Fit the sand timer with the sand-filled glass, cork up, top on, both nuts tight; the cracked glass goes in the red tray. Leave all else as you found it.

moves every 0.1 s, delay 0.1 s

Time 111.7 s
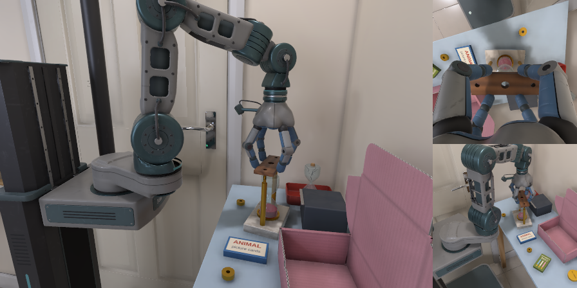C515 R535557411500600500595500531071t500454657i546500657m500545657r455500657e469468393

R500507500
R500506500
hold
R500501500
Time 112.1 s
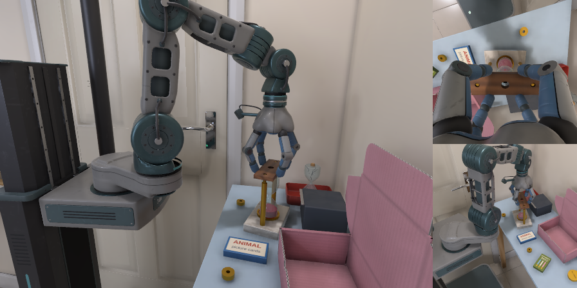C515 R535560411500600500595500531071t500454657i546500657m500545657r455500657e470468393

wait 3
R500501500
R500503500
R500504500
R500505500
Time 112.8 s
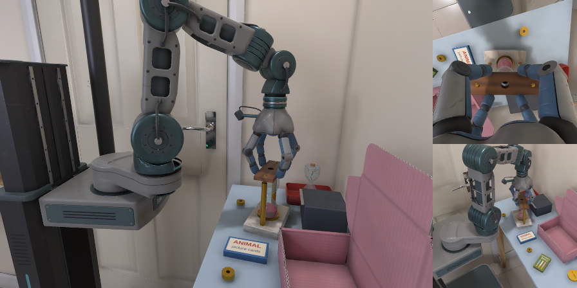C515 R535561411500600500595500531071t500454657i546500657m500545657r455500657e471468393

R500505500
R500505500
R500504500
hold
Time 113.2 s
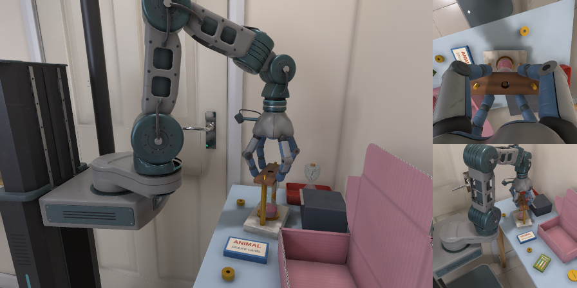C515 R535563411500600500595500531071t500454657i546500657m500545657r455500657e471468394

hold
Rt500506499i491499498m499491498r510499498
Rt500502500i497500500m500497500r503500500
Rt500499500i501500500m500501500r499500500
Rt500497500i503500500m500503500r497500500
Rt500495500i505500500m500505500r495500500
Rt500493500i507500500m500508500r492500500
hold
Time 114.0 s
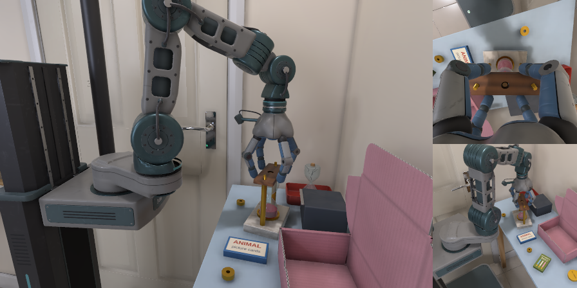C515 R535563411500600500595500531082t500449657i551500657m500550658r450500658e472468394

Rt500498500i503500500m500504500r497500500
R500499500m500501500
R500495500
R500490500
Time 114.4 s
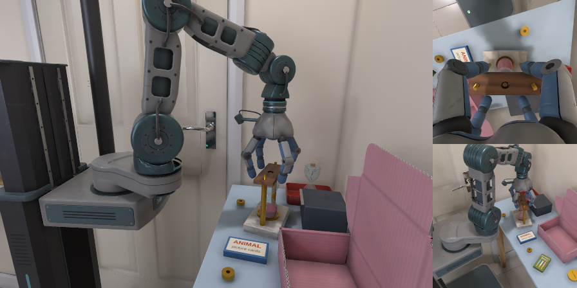C515 R535563411500600500595500531088t500447657i554500657m500554658r446500658e471468394

R500484500
R500482500
R499484500
R500489500
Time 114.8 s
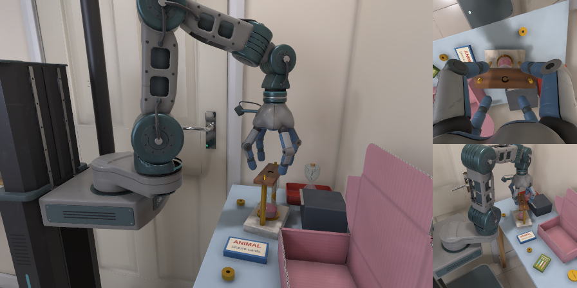C515 R535556411500600500595500531088t500447657i554500657m500554658r446500658e469468393

R500494500
hold
hold
hold
R499498498500491500500t500512500i488500500m500488500r512500500
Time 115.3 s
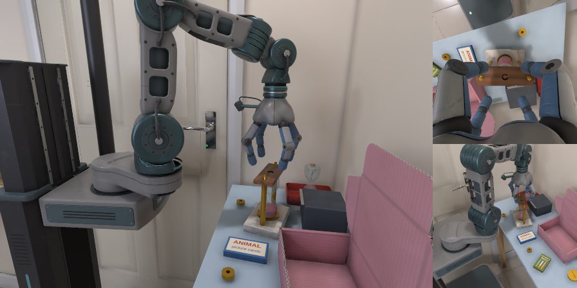C515 R535554411500600500595500531088t500447657i554500657m500554658r446500658e468468393

R497496496500481500500
R492494489500471500500t500512500i488500500m500488500r512500500
R487494481500464500500t500512500i488500500m500487500r513500500
R481493471500460500500t500511500i488500500m500487500r512500500
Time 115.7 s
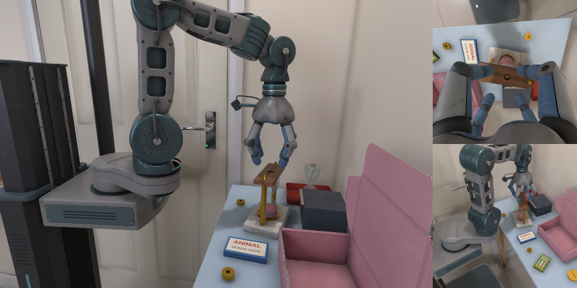C515 R533553409500600500585500553065t500458657i543500658m500543658r457500658e466468391

R476494464500458500500t500502499i495500499m500495499r505500499
R472498459500459500500t500506498i490500497m500491497r510500497
R471504456500462500500t500501500i498500499m500498499r502500499
R472512455500466501500t500505500i494500499m500494499r506500499
